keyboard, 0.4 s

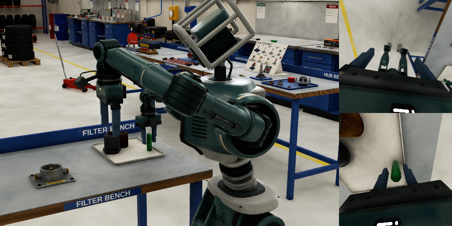R -97 649 2051, 2 100 0, 85 -1 53, 41. L -167 357 1267, 0 100 0, -38 0 93, 110. Base. Camera 701, 0 25 97, 100 1 0

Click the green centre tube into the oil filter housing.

R> f1 x40
